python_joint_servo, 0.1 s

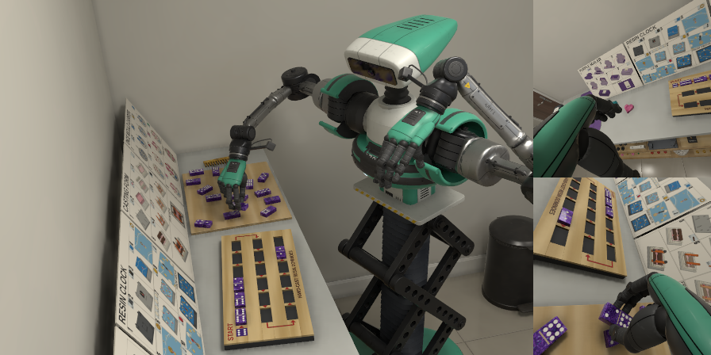R joints 100 102 -108 128 88 -43 -10, 380 -316 66, 1 2 -100, 82 56 2, 21, tips 15 29 124, 24 65 125, 6 65 125, -10 40 58, -21 40 53. L joints 115 84 -54 119 97 -107 37, 340 332 419, 3 -1 -100, -100 -1 -3, 96, tips 15 12 123, 21 -106 124, 4 -106 125, -13 -107 122, -28 -104 102. Torso joints 289. Base. Camera 1133 1118 992, -46 -76 -46, -84 54 -7
right.servo_j([1.746, 1.779, -1.893, 2.239, 1.535, -0.750, -0.183])
right.gripper.move(0.021)
right.move_thumb(0.015, 0.029, 0.124)
right.move_index(0.024, 0.065, 0.125)
right.move_middle(0.006, 0.065, 0.125)
right.move_ring(-0.010, 0.040, 0.058)
right.move_little(-0.021, 0.040, 0.053)
left.servo_j([2.011, 1.459, -0.946, 2.085, 1.695, -1.860, 0.644])
left.gripper.move(0.096)
left.move_thumb(0.015, 0.012, 0.123)
left.move_index(0.021, -0.106, 0.124)
left.move_middle(0.004, -0.106, 0.125)
left.move_ring(-0.013, -0.107, 0.122)
left.move_little(-0.028, -0.104, 0.102)
torso.move(0.289)
base.move(0.000, 0.000, 0.000)

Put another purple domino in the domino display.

right.servo_j([1.718, 1.597, -1.881, 2.309, 1.101, -0.773, 0.484])
right.gripper.move(0.006)
right.move_thumb(0.016, 0.045, 0.119)
right.move_index(0.023, 0.056, 0.123)
right.move_middle(0.006, 0.058, 0.122)
right.move_ring(-0.010, 0.041, 0.058)
right.move_little(-0.021, 0.041, 0.052)
